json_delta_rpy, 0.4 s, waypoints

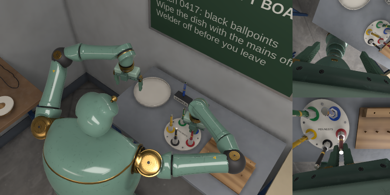R 394 -351 996, 0 0 -100, -12 -99 0, 13. L 412 -1 1201, 0 0 -100, 0 -100 0, 110. Base. Camera -318 -401 2166, 56 24 -79, 36 -93 -3

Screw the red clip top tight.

{"right": {"position": {"x": 0.1, "y": 0.4, "z": -0.5}, "rotation": {"roll": 0.4, "pitch": 0.1, "yaw": -23.0}, "grip": 0.00}, "left": {"position": {"x": 0.2, "y": 0.0, "z": -0.1}}, "base": {"forward": -0.1, "left": 0.0, "turn_left": 0.0}}
